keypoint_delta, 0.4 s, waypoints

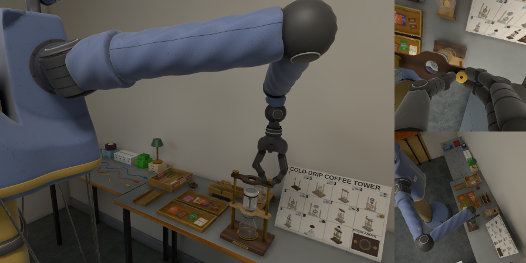R 294 424 939, 1 100 0, 91 0 -42, 16, tips 0 -20 177, 15 19 178, -15 18 178. Base. Camera 735, 1 25 97, 100 -2 0

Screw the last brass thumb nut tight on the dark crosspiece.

R500500501527500504477500496t500515494i500487495m500489496 B500500500
